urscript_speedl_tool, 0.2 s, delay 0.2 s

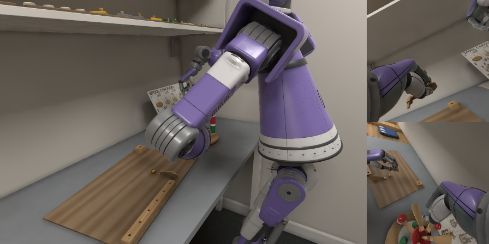R 20 233 1081, 14 99 -8, -99 13 -9, 8, tips 15 30 124, 15 63 126, 7 43 74, -10 41 66. L -110 331 847, -57 58 58, 54 79 -27, 0, tips 15 -40 124, 23 -54 125, 6 -52 125, -11 -43 56. Base. Camera 501, -1 33 94, 100 4 0

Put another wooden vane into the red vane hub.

speedl(in_tool([0.121, 0.058, -0.007, 0.32, 0.16, 0.52]), a=5) # right
rq_move(236) # right
set_thumb([0.000, 0.000, 0.000]) # right
set_index([0.000, 0.000, 0.000]) # right
set_middle([0.000, 0.000, 0.000]) # right
set_ring([0.000, 0.000, 0.000]) # right
speedl(in_tool([0.194, -0.049, -0.023, 0.64, -0.03, 0.27]), a=5) # left
rq_move(255) # left
set_thumb([0.000, 0.000, 0.000]) # left
set_index([0.000, 0.000, 0.000]) # left
set_middle([0.000, 0.000, 0.000]) # left
set_ring([0.000, 0.000, 0.000]) # left
set_base([0.000, 0.000, 0.00])
